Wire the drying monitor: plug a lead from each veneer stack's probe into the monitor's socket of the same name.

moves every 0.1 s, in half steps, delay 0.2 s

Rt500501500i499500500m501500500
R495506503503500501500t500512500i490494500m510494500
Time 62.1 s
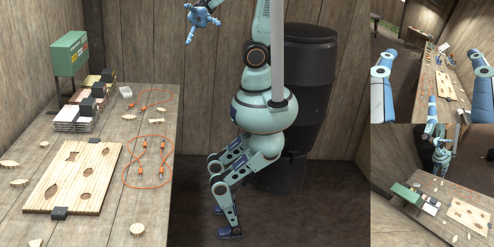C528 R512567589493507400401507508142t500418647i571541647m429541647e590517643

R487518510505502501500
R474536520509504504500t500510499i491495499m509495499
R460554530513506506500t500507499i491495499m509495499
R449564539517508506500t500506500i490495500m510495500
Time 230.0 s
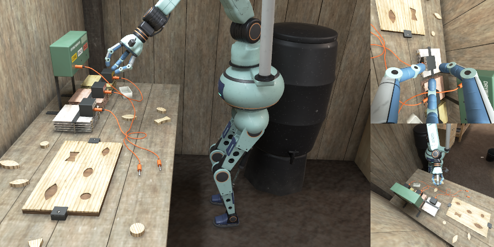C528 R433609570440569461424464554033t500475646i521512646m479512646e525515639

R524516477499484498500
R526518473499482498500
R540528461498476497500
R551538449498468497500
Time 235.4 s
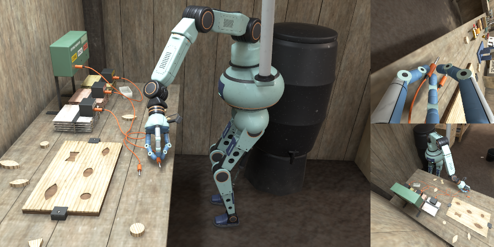C528 R480660504508562422417462460014t500486649i516509646m489508650e513563603

R468412551505536497500
R466414557505536497500
R467416563506536499500
R471418566506536499500
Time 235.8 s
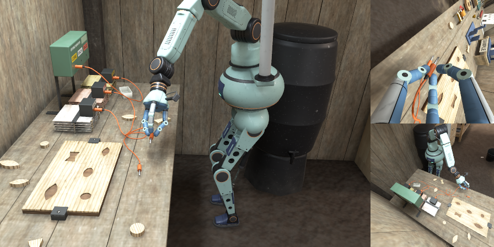C528 R472638514488565425408464484014t500486649i516509646m489508650e519537613

R474420566504536500500
R475420568504536502500
R479422570504534502500
R481422571504534502500
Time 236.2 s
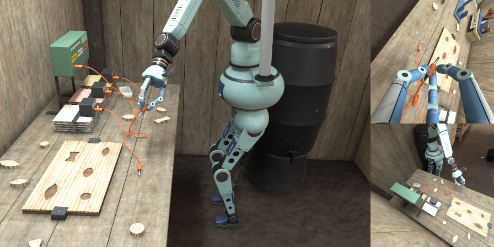C528 R465620528469567433407465508014t500486649i516509646m489508650e527521624

R484422572503536505500
R486424571501536506500
R485422574500536507500
R485424574500536507500
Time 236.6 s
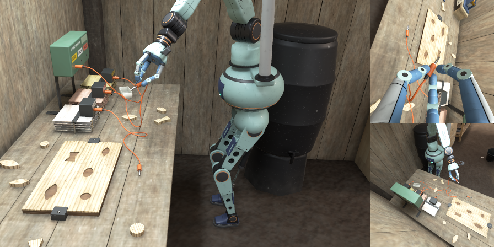C528 R461603544451567444413463531014t500486649i516509646m489508650e536510636

R486424575500538507500
R487426573498538508500
R487424573496538509500
R487424573495536507500
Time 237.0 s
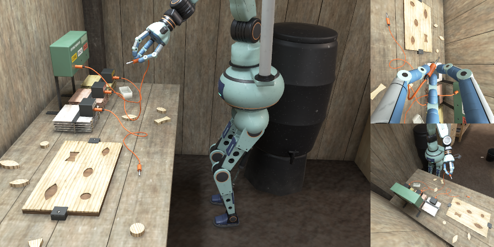C528 R457587561435564459426459554014t500486649i516509646m489508650e545502647

R489428569495536507500
R491434563495534507500
R493450548497526506500
R495468531499516503500
